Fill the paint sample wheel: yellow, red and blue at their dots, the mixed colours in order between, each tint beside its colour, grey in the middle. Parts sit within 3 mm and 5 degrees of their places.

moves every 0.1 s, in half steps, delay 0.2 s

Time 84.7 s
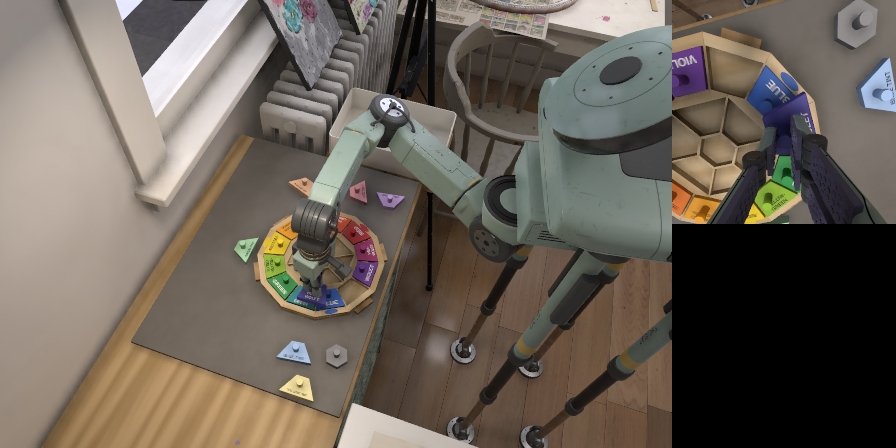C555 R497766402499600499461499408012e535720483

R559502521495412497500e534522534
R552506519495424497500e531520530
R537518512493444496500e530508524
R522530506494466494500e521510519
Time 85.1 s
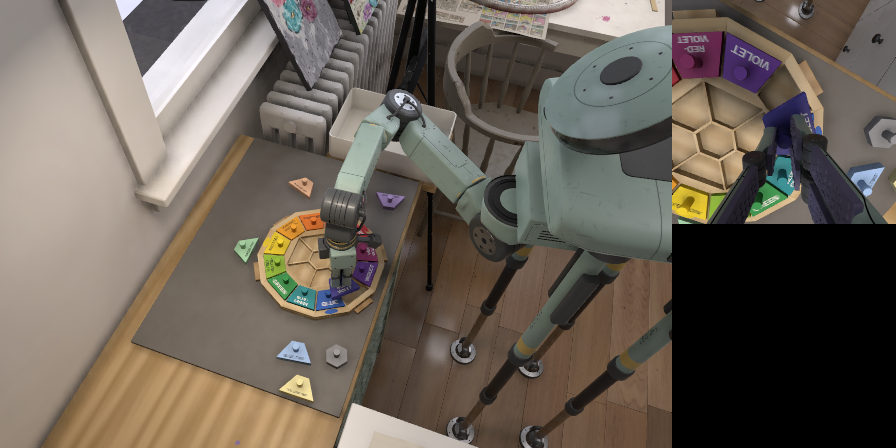C555 R509766406501600496519496402012e541722489

R512532503496482495500
R503524502
R502512501
R500504500500500500500
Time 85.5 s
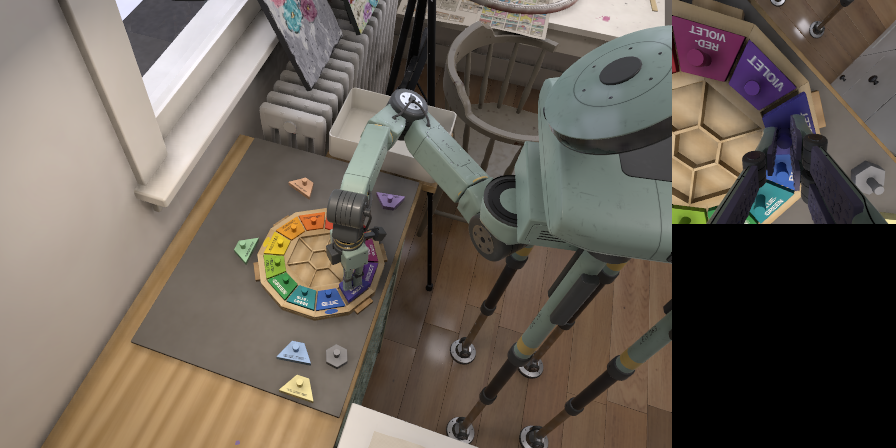C555 R513772407506600493541492409012e546725493

R500500500
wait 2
R499506502500502500500
R498514503500504500500
R497512505
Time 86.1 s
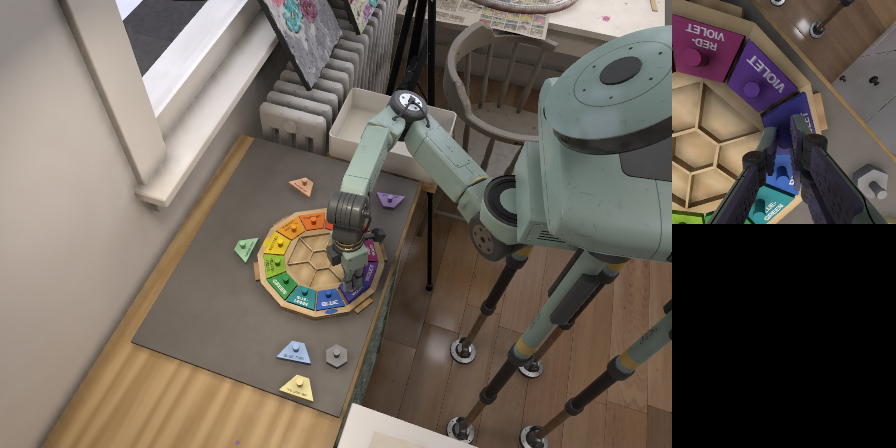C555 R513773407506600493541492409012e546727493

R496506502502500501500
R500508500508500507500
R502514497513500513500
R504510498
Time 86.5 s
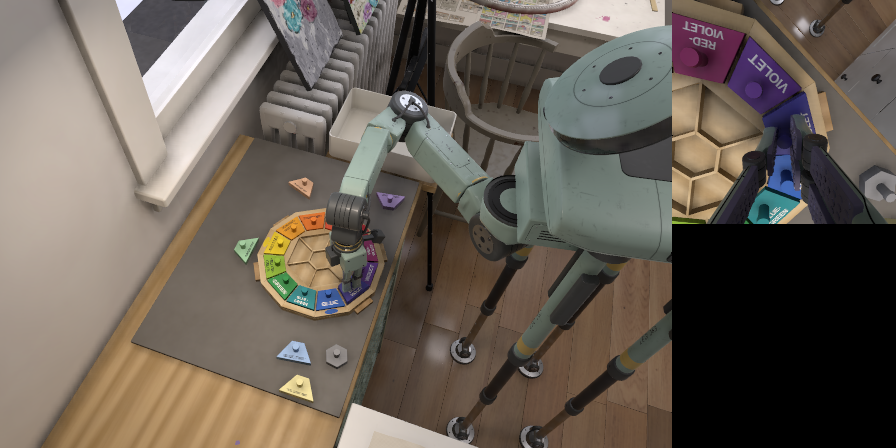C555 R513775408505600493540492409012e546727494

R501504498503500502500
hold
hold
R500500500500500500525
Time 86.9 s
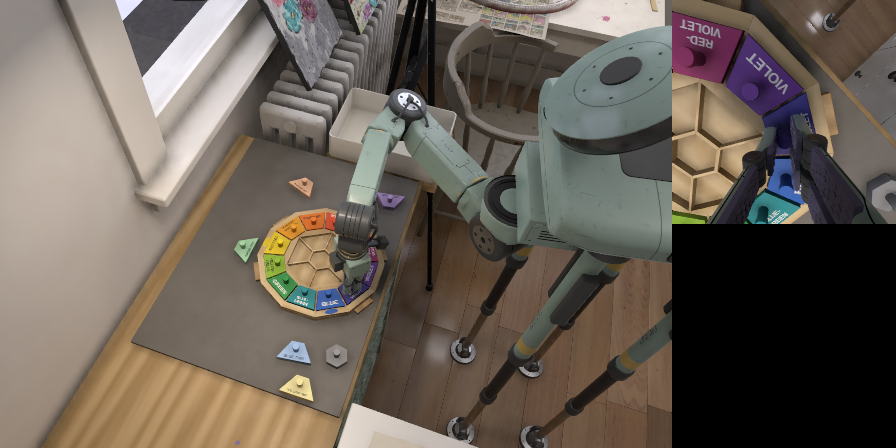C555 R513777408500600500540500408012e544724492

hold
R500498500
R500496500
R500488500
